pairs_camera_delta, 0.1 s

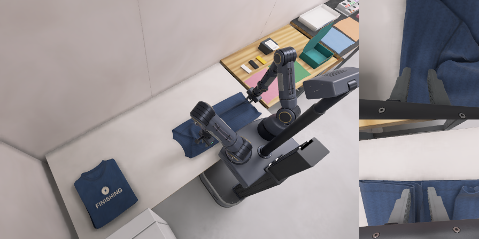R 550 -151 1605, -13 36 92, 55 80 -24, 26. L 178 168 1403, 2 55 84, -56 -69 46, 26. Base. Camera 1355, 4 -47 -88

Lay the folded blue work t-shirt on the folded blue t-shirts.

R: position x=+6 y=+0 z=-13 rotation rx=-1.9 ry=+1.4 rz=-0.3 | L: position x=-1 y=-8 z=-16 rotation rx=-1.2 ry=+1.0 rz=-0.6 | base forward=+0 left=+0 turn_left=+0.0
